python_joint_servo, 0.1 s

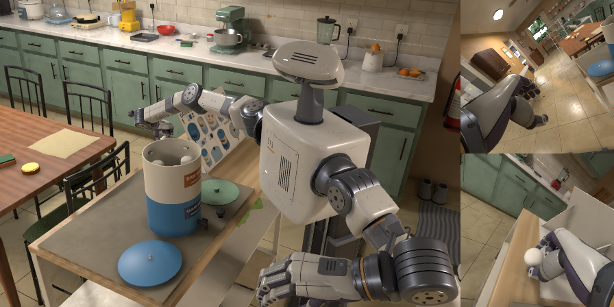R joints 70 78 -119 36 79 -77 123, 192 -876 889, -18 -16 -97, -87 -43 23, 26, tips 15 18 125, 15 73 125, 6 44 66, -10 41 60, -22 40 54. L joints -2 69 52 108 115 -89 -24, 395 428 1253, 30 -28 -91, -66 63 -41, 50, tips 15 -14 125, 21 -79 125, 4 -79 125, -13 -80 121, -27 -82 110. Torso joints 744. Base. Camera 688 788 1776, -40 -78 -49, -90 44 3
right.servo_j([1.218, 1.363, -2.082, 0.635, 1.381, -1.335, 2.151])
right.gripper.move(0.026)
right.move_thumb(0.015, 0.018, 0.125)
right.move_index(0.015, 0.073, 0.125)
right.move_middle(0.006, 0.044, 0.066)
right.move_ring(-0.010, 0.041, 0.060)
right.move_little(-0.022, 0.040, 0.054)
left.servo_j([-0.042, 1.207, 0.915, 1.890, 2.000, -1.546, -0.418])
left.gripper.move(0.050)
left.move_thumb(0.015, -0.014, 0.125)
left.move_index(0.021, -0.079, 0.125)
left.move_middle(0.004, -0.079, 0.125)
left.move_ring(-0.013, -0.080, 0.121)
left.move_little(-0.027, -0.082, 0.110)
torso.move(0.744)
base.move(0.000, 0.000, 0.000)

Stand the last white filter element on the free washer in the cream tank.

right.servo_j([1.287, 1.450, -2.069, 0.811, 1.303, -1.408, 2.196])
right.gripper.move(0.011)
right.move_thumb(0.016, 0.025, 0.123)
right.move_index(0.016, 0.067, 0.125)
right.move_little(-0.021, 0.040, 0.053)
left.servo_j([-0.042, 1.207, 0.915, 1.891, 2.000, -1.546, -0.417])
left.move_ring(-0.013, -0.080, 0.122)
